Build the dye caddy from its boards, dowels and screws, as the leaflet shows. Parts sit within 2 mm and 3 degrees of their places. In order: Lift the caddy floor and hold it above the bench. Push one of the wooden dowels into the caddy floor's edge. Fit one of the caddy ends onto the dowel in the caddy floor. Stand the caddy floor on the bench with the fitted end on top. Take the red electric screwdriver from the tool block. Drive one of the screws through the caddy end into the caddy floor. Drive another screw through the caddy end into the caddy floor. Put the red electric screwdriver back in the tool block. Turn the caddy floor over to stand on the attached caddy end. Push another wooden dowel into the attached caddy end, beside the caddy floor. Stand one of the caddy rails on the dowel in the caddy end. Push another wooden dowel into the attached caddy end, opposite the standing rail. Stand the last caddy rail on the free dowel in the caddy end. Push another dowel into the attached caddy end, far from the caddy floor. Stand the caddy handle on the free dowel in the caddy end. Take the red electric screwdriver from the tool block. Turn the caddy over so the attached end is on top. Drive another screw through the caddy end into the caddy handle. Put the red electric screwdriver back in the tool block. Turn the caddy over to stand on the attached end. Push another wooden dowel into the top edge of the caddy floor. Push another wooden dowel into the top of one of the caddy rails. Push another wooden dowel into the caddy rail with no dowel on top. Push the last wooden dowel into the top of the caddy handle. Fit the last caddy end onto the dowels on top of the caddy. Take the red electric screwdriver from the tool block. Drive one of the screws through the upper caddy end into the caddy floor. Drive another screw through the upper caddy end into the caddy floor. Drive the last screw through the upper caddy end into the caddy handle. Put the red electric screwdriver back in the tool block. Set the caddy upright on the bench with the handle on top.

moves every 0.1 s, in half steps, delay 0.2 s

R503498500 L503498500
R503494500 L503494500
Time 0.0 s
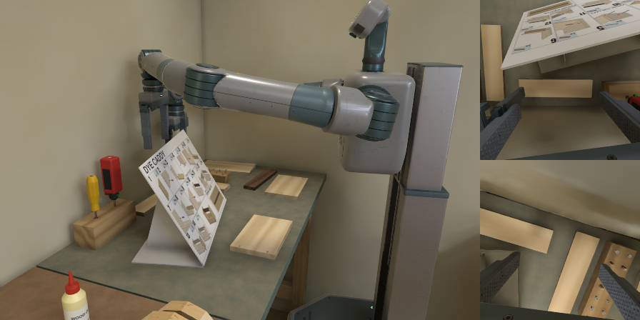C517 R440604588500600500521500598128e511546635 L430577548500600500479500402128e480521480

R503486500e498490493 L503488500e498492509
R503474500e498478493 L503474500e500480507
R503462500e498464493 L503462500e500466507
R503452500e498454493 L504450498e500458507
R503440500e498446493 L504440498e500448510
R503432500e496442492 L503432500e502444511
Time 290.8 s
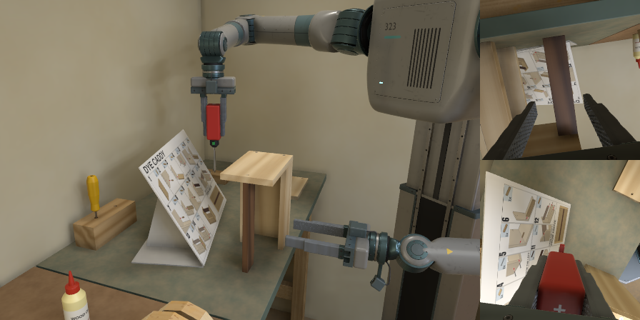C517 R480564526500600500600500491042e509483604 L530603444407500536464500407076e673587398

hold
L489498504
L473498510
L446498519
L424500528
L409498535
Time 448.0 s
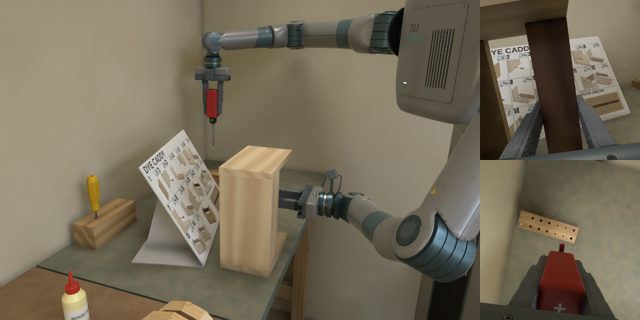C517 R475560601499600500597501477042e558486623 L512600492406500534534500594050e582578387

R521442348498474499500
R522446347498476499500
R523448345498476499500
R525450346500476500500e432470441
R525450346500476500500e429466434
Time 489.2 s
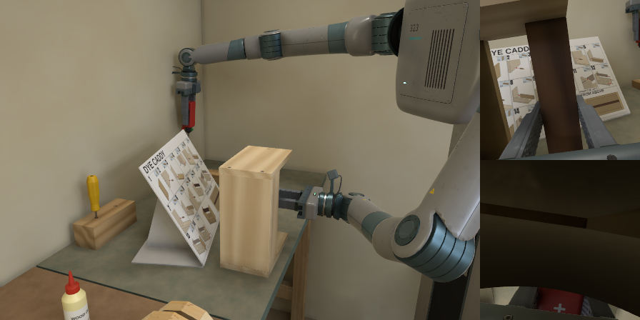C517 R446576625495600502536500593042e532496603 L512600492406500534534500594050e582578387

hold
hold
hold
R508480493
R512462487
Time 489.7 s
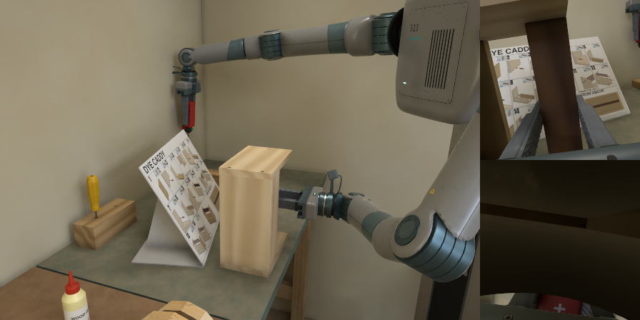C517 R446576626495600502536500593042e532496602 L512600492406500534534500594050e582578387

R524436465498500499500
R539416442
R553408410
R567412388498500499500e554460548
R573422372498500496500
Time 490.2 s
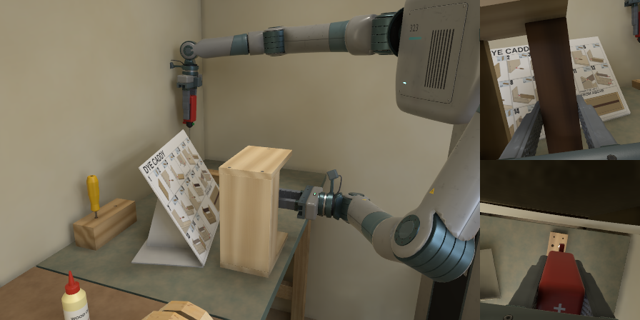C517 R449567621495600502536500593042e537492608 L512600492406500534534500594050e582578387

R578432366
R579438362
R579442362
R579444362497500498500e502484501
R580446360e492482494
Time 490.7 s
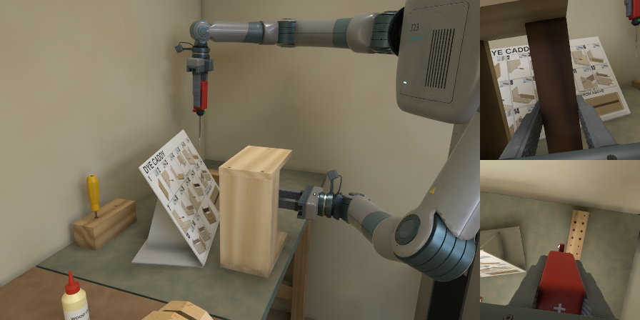C517 R464551595496600502536500593042e549485617 L512600492406500535535500594050e582578387

R581448358496500495500e484478488 Le497502500
R581450358e474476478
R578450359
R578448359
R581448358498500496500
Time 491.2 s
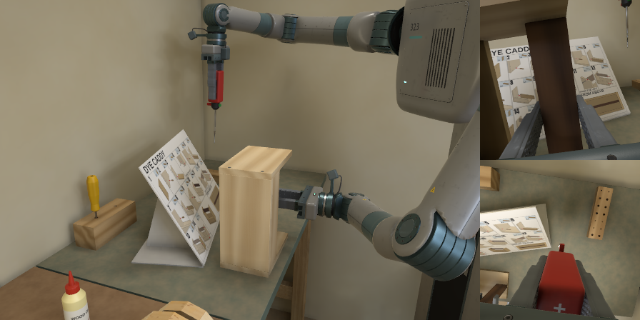C517 R481541565497600501536500593042e549481617 L512600492406500534534500594050e582578387

R581448358
R580448360e440460437
R578448359
R578446359498500496500
R580446360
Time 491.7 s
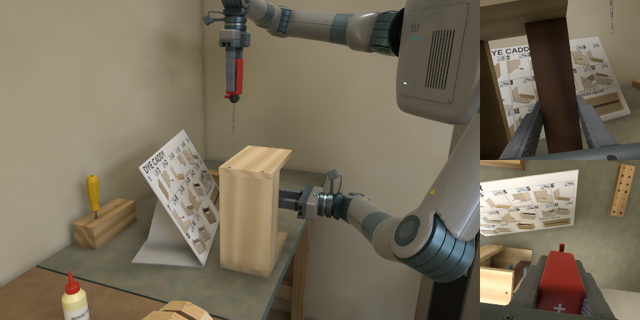C517 R497530535498600501537500593042e538475608 L512600492406500534534500594050e582578387

R575444366
R569450377e446448405
R561468396498500496500e456458415
R549488414e464474428
R536510439e473494450
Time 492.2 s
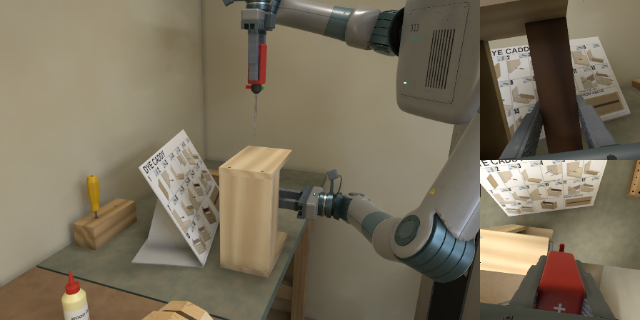C517 R513519506499600501537500593042e525464589 L512600492406500534534500594050e582578387

R522518461e481504468
R513516480
hold
R505500496
hold
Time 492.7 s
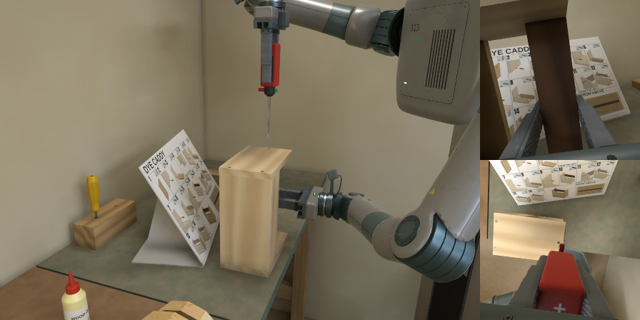C517 R519521494501600500537500593042e519461578 L512600492406500534534500594050e582578388

hold
hold
hold
R503498500
hold
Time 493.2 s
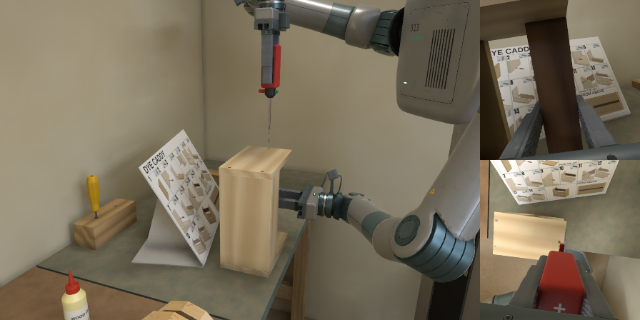C517 R520521493501600500537500593042e519461578 L512600492406500534534500594050e582578387

hold
hold
R502506497500498500500
R502516494
R502526494
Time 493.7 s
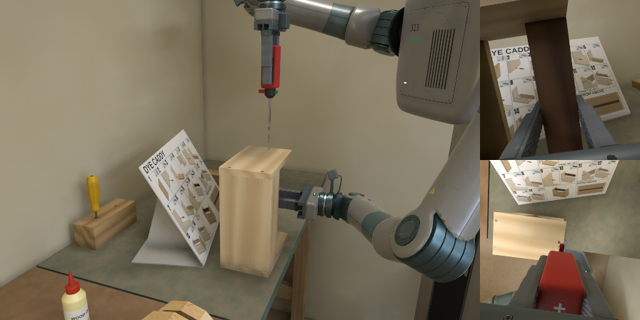C517 R520521494501600500537500593042e519461578 L512600492406500534534500594050e582578387

R502530497
R504528498
R504524498
R504514498
hold
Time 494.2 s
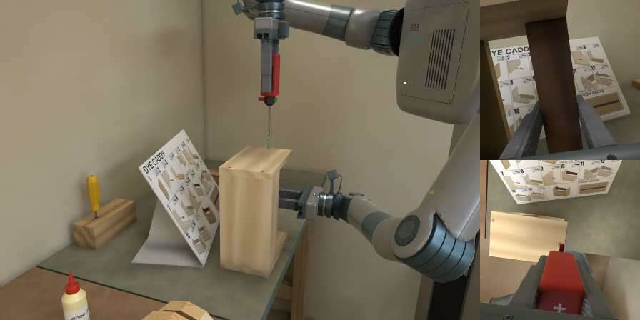C517 R520527493501600500536500593042e518465578 L512600492406500534534500594050e582578387

hold
hold
hold
R501502498
R501508498
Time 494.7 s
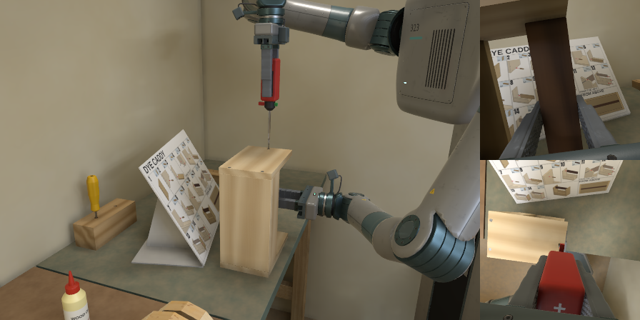C517 R520529493501600500536500593042e518466578 L512600492406500534534500594050e582578387

R503512500
R504516498
R503522500500500500500
R503528500
R503530500
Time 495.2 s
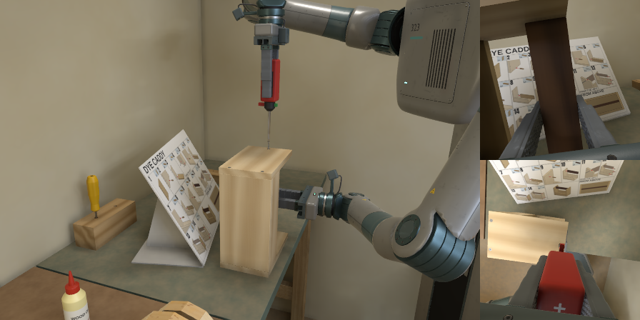C517 R520530493501600499536500593042e518467578 L512600492406500534534500594050e582578388

hold
R502532501
R502532501
hold
R503532500
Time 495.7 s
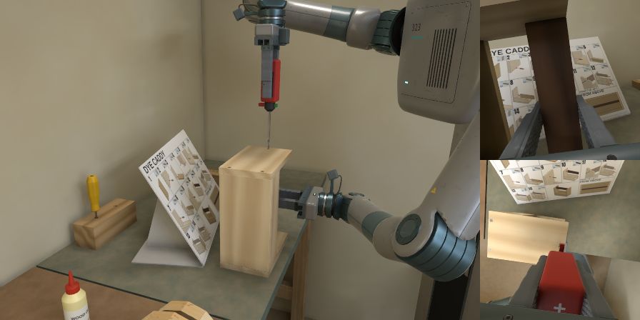C517 R520530493501600500536500593042e518467577 L512600492406500534534500594050e582578388

hold
R503532500
hold
R503532500
hold
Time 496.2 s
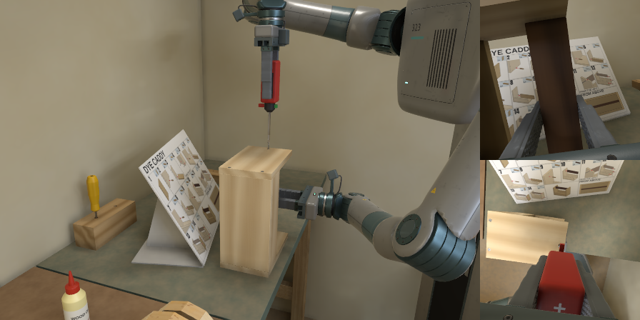C517 R520531493501600500535500594042e517467577 L512600492406500535535500594050e582578388

hold
R503532500
hold
hold
hold
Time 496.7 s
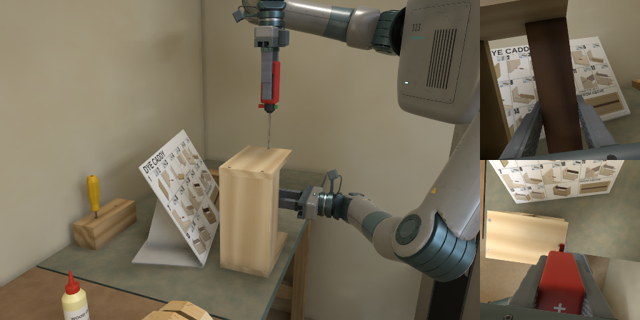C517 R520531493501600500535500594042e517467577 L512600492406500535535500594050e582578388

R503532500
hold
hold
R503532500
hold
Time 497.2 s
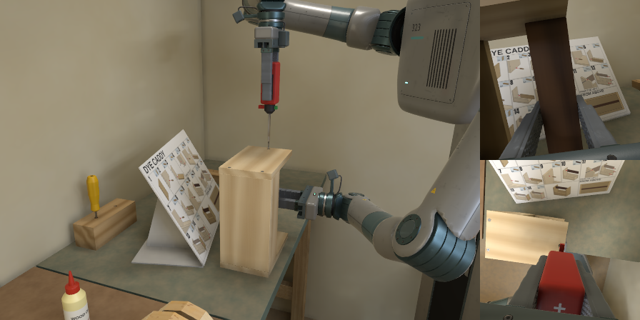C517 R520532493501600500535500594042e517468577 L512600492406500535535500594050e582578388

hold
R503532500
hold
hold
R503532500
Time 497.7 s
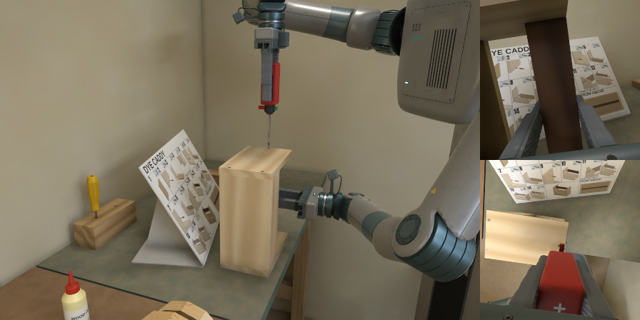C517 R520532493501600500535500594042e517468577 L512600492406500535535500594050e582578388

hold
R503532500
hold
R503532500
hold
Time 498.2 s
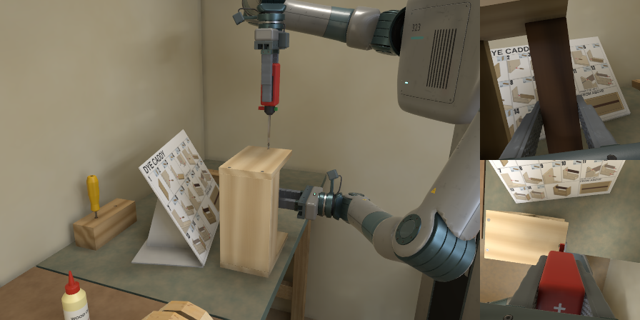C517 R520533493501600500535500594042e517468577 L512600492406500535535500594050e582578388

R503532500
hold
R503532500
R503532500
R503532500
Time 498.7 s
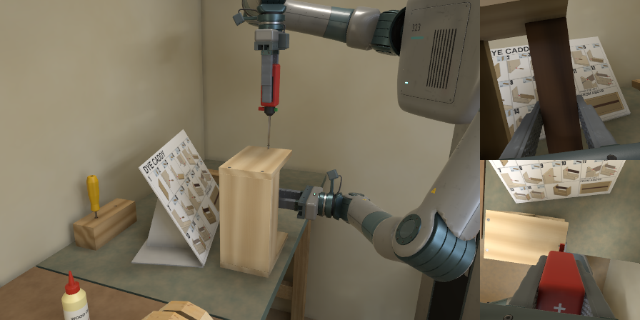C517 R520533493501600500535500594042e517469577 L512600492406500535535500594050e582578388

R503532500
R503532500
R503532500
R503532500
R503532500
